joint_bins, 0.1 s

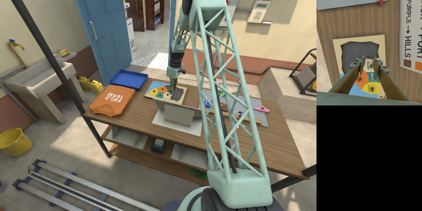R joints 13 54 87 0 38 -53, 891 -204 85, 1 -1 -100, -65 76 -1, 32. Torso joints 224. Base. Camera 58 186 826, 67 -21 -71, -30 -95 0

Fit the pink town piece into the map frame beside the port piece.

133 126 131 128 127 122 46 128 128 128 128
